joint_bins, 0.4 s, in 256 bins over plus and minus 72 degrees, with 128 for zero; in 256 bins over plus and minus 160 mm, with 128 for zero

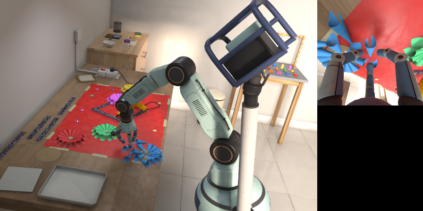R joints 20 26 103 -11 44 55, 410 -211 798, -12 -17 -98, 40 -91 11, 37, tips 0 -27 147, 23 14 146, -23 13 147. Torso joints 158. Base. Camera 218 1137 1722, 4 -89 -45, -99 -11 13

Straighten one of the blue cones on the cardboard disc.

128 130 128 128 126 129 68 128 128 128 128 128 128 128 128 128 128 128 128 128
